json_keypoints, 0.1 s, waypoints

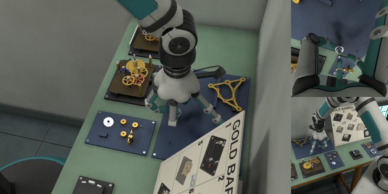R 600 -156 45, 0 0 -100, -90 -43 0, 44, tips 0 -31 133, 113 -37 129, 17 24 132, -17 24 132, -113 -37 129. Base. Camera 421 -609 711, 14 61 -78, 95 -30 -6
{"arm": {"points": [600.0, -155.1, 165.3, 628.9, -141.7, 45.3, 571.3, -169.5, 45.3], "thumb": [0.0, -30.5, 133.0], "index": [112.9, -37.1, 129.0], "middle": [17.4, 24.1, 132.2], "ring": [-17.3, 24.2, 132.5], "little": [-113.3, -36.6, 128.8]}, "base": [0.0, 0.0, 0.000]}

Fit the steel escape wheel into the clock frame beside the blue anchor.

{"arm": {"points": [599.9, -155.1, 151.3, 626.4, -142.9, 31.3, 573.8, -168.3, 31.3], "thumb": [0.0, -27.5, 132.5], "index": [112.6, -37.0, 128.8], "middle": [15.7, 21.5, 132.3], "ring": [-15.7, 21.7, 132.6], "little": [-113.2, -36.2, 128.6]}, "base": [0.1, -0.2, 0.000]}
